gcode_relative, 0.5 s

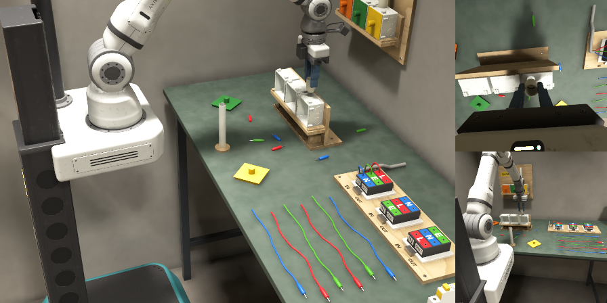R 611 -85 190, 1 -1 -100, -5 -100 1, 26. Base. Camera -233 -1553 1015, 31 78 -54, 93 -37 0

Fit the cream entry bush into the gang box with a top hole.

G91 G1 X-0.5 Y-0.5 Z-16.1 A0.5 B-0.6 C0.1 S22.3
